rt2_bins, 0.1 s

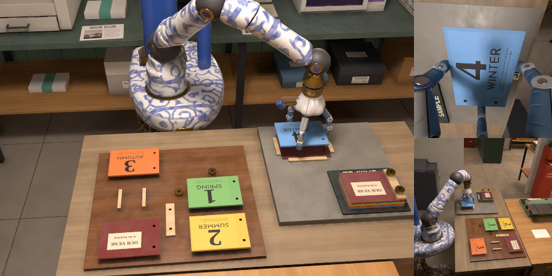R 389 400 79, 1 2 -100, -84 54 0, 122, tips 0 -70 147, 59 36 147, -60 30 148. Base. Camera 1400 -70 995, -74 12 -66, 16 99 0

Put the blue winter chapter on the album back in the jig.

0 128 131 128 128 128 128 63 128 128 128 128 128 128 128 128 128 128 128 128
